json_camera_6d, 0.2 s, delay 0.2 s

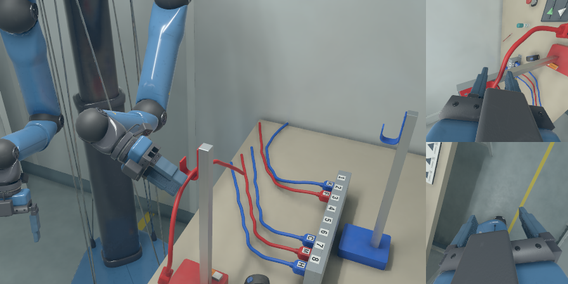R -503 245 1167, 5 97 25, -99 8 -14, 94. L -81 92 1013, 82 58 4, -40 51 76, 40. Base. Camera 1051, 1 -83 -56
{"right": {"position": [-0.503, 0.245, 1.167], "rotation": [0.158, 0.237, -0.958, -0.986, 0.083, -0.142], "gripper": 0.094}, "left": {"position": [-0.081, 0.092, 1.013], "rotation": [-0.419, 0.639, -0.645, -0.399, 0.509, 0.763], "gripper": 0.040}, "base": [0.000, 0.000, 0.000]}

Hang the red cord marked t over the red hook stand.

{"right": {"position": [-0.504, 0.245, 1.167], "rotation": [0.158, 0.237, -0.959, -0.986, 0.083, -0.142], "gripper": 0.094}, "left": {"position": [-0.140, 0.059, 1.008], "rotation": [-0.420, 0.638, -0.646, -0.399, 0.510, 0.762], "gripper": 0.040}, "base": [0.000, 0.000, 0.000]}
